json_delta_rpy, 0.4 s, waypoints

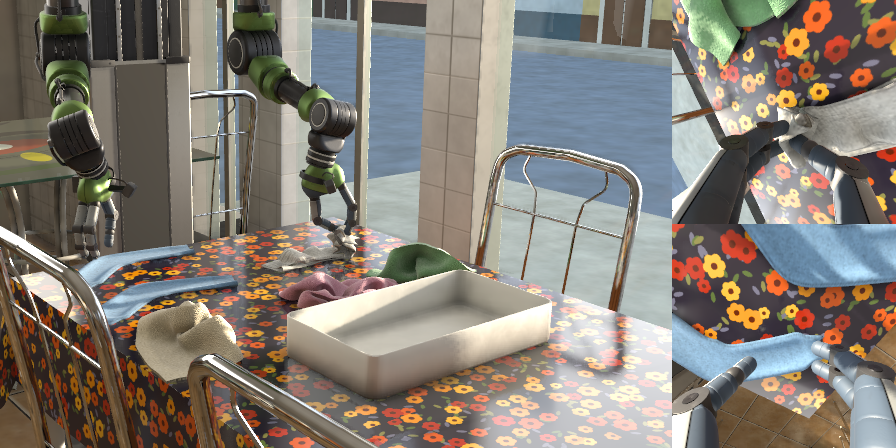R 291 -251 851, 3 0 -100, 67 -75 2, 59, tips 0 -39 145, 12 38 147, -12 38 147. L 407 241 843, 18 37 -91, -40 -82 -41, 0, tips 0 12 144, 12 -3 147, -12 -4 146. Base. Camera 2038 -905 1391, -79 55 -26, 56 83 2

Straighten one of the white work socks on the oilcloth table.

{"right": {"position": {"x": 0.2, "y": 0.0, "z": 0.0}, "thumb": {"thumb_x": 0.0, "thumb_y": -0.1, "thumb_z": -0.1}, "index": {"index_x": 0.0, "index_y": 0.1, "index_z": 0.1}, "middle": {"middle_x": 0.0, "middle_y": 0.4, "middle_z": 0.5}}, "left": {"position": {"x": -9.5, "y": -17.0, "z": -15.2}, "rotation": {"roll": 5.5, "pitch": -3.1, "yaw": 4.5}, "thumb": {"thumb_x": 0.0, "thumb_y": -24.9, "thumb_z": -13.0}, "index": {"index_x": 0.0, "index_y": 21.8, "index_z": -12.7}, "middle": {"middle_x": 0.0, "middle_y": 20.4, "middle_z": -11.9}}, "base": {"forward": -0.1, "left": 0.0, "turn_left": 0.0}}
